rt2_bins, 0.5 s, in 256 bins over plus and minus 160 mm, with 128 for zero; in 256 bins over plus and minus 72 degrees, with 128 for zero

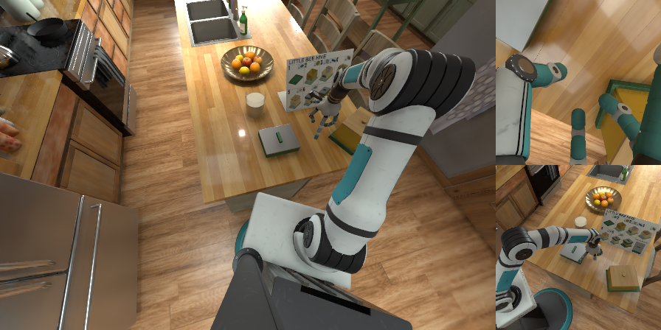R 652 7 180, 5 0 -100, 23 -97 1, 50, tips 0 -33 147, 113 -37 129, 19 27 147, -20 27 147, -111 -36 131. Base. Camera 1 204 859, 40 12 -91, 29 -96 0

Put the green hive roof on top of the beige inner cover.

0 89 227 105 128 126 149 173 128 128 128 128 128 128 128 128 128 128 128 128 128 128 128 128 128 128
